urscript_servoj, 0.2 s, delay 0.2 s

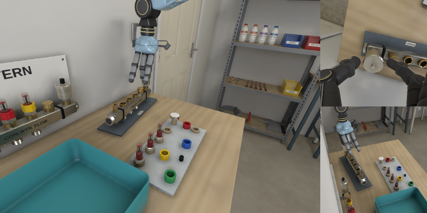R joints 35 64 42 64 -42 66 -109, 891 -221 141, 0 -1 -100, -43 90 -1, 57, tips 0 -41 176, 30 123 158, 0 39 179, -30 124 158. Torso joints 623. Camera 383 385 378, 50 -74 -45, -80 -59 7
servoj([0.6083, 1.1115, 0.7371, 1.1216, -0.7274, 1.1532, -1.8972])
rq_move(160)
set_thumb([0.000, -0.041, 0.176])
set_index([0.030, 0.123, 0.158])
set_middle([0.000, 0.039, 0.179])
set_ring([-0.030, 0.124, 0.158])
set_torso([0.623])

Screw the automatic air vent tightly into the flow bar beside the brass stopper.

servoj([0.6972, 1.2090, 0.9832, 1.1233, -0.9679, 1.2492, -2.5460])
set_index([0.030, 0.126, 0.156])
set_middle([0.000, 0.040, 0.178])
set_ring([-0.030, 0.125, 0.156])
set_torso([0.622])
